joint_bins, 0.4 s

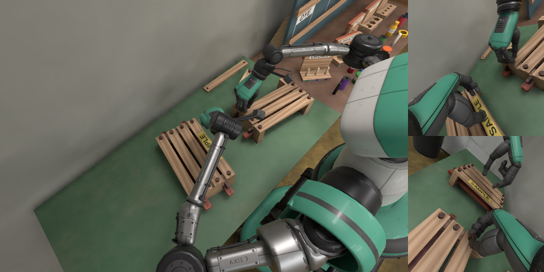R joints 89 49 -77 107 101 -63 -30, 474 -59 118, 1 0 -100, 12 99 0, 7, tips 15 35 124, 25 56 126, 6 58 126, -10 43 56, -22 42 51. L joints 96 66 -75 133 71 -69 44, 452 123 181, 3 -3 -100, -89 44 -4, 42, tips 15 -18 125, 24 -75 125, 6 -75 126, -10 -40 66, -21 -39 60. Torso joints 202. Base. Camera 157 421 828, 41 -32 -85, -69 -72 -6

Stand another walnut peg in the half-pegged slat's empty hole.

128 128 128 128 128 128 128 36 128 125 128 128 132 128 128 132 128 128 128 128 128 128 128 128 128 128 128 128 128 128 112 128 128 128 128 128 128 128 128 128 128 128 128 128 128 128 128 128 128 128
